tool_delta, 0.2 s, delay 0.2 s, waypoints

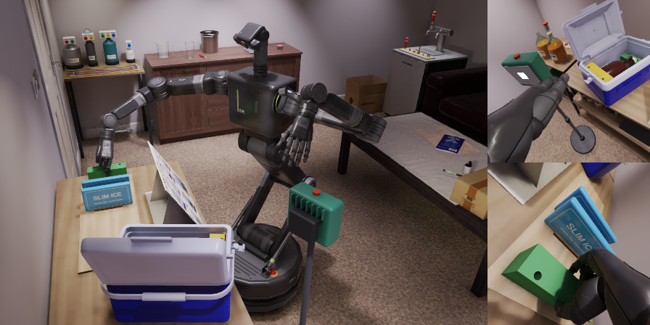R -646 967 1666, -28 96 5, 25 12 -96, 29, tips 15 17 124, 16 77 125, 6 44 71, -10 40 63, -21 39 57. L 152 656 1239, -30 95 6, 16 -1 99, 29, tips 55 -104 74, 26 -143 97, 4 -153 102, -17 -145 98, -40 -123 85. Base. Camera 1817, 0 49 87, 100 0 0

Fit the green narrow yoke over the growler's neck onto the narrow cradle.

R498499492499500499486t501515498i501486498m500500495r500500495l500501496 L500500500500500500501t500500500i500500500m500499499r500500500l500500501 B500500500
